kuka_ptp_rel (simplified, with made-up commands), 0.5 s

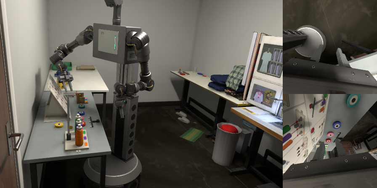R joints 21 57 -47 125 -60 -17 47, 332 -218 187, 7 56 -83, -99 12 0, 34. L joints -28 -2 4 127 -41 -108 -31, 198 262 95, -9 19 -98, 91 41 0, 46. Torso joints 925. Base. Camera 1302 1229 750, -76 -57 -31, -62 78 9

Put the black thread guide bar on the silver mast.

R: PTP_REL {A1 2.37, A2 -2.48, A3 -2.33, A4 -1.45, A5 -4.18, A6 0.42, A7 -3.81}
L: PTP_REL {A1 0.03, A2 -0.04, A3 0.16, A4 -0.06, A5 0.08, A6 0.06, A7 -0.24}
